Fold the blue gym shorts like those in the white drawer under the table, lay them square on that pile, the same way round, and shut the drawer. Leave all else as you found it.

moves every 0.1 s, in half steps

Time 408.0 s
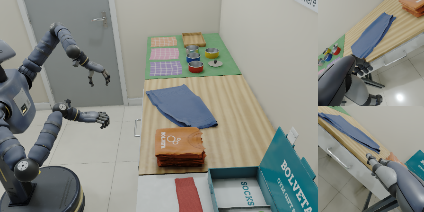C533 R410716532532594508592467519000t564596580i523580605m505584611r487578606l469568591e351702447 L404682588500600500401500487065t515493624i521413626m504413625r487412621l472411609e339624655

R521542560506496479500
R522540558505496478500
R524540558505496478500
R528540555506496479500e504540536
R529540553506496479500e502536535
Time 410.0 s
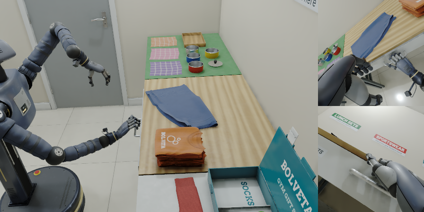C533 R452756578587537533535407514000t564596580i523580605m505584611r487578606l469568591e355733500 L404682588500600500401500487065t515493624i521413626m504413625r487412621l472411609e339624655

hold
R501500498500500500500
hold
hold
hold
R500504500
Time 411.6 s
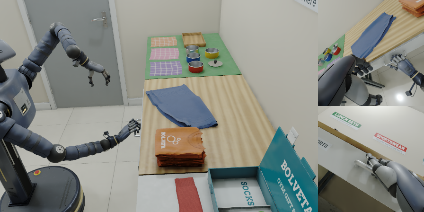C533 R453762578587537533535407513000t564596580i523580605m505584611r487578606l469568591e355733504 L404682588500600500401500487065t515493624i521413626m504413625r487412621l472411609e339624655

R500510500
R500512500
hold
hold
hold
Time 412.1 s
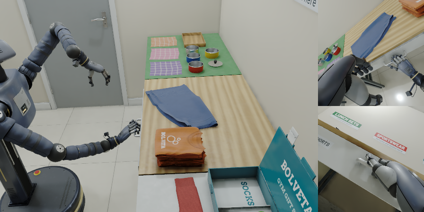C533 R453764578587537533535407513000t564596580i523580605m505584611r487578606l469568591e355733506 L404682588500600500401500487065t515493624i521413626m504413625r487412621l472411609e339624655

R494500499
R487500500
R478500500l499500500
R466500501
R448500500i500499498l500499499
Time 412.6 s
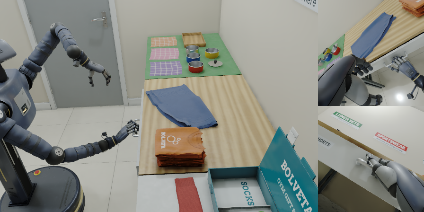C533 R448764578586539533536408513000t564596580i523582606m505584611r487578606l468569591e353735502 L404682588500600500401500487065t515493624i521413626m504413625r487412621l472411609e339624655

R437500499
R426500500
R419500501i501498498
R416500502
R416500502
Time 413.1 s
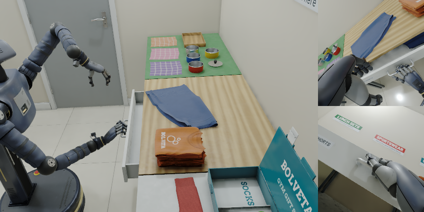C533 R430764578586539533537408513000t564596580i523581605m505584611r487578606l468569591e345742493 L404682588500600500401500487065t515493624i521413626m504413625r487412621l472411609e339624655

R414500501i501497498e465520471
R414500501l500498500 L497498501
R416500502
R415500504
R413500503l501499500
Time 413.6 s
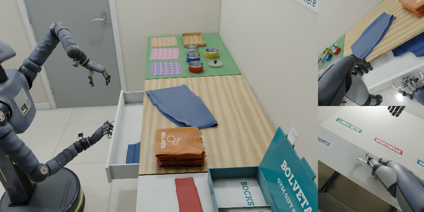C533 R411764578586539532537408513000t564596580i523581605m505584611r487578606l468569591e335747486 L404682588500600500401500487065t515493624i521413626m504413625r487412621l472411609e339624655

R413500503
R413500503
R415500504e466512487
R415500504e468512488
R415500504e464514491
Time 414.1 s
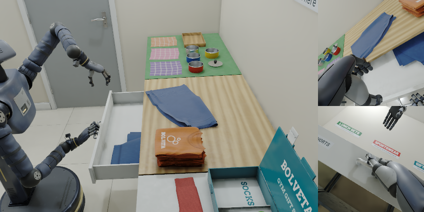C533 R391764578586539533537408513000t564596580i523581605m505584611r487578606l469569591e326750481 L404682588500600500401500487065t515493624i521413626m504413625r487412621l472411609e339624655

R412500504e461514493
R413500503
R419500504i500498499
R428502504
R439502505
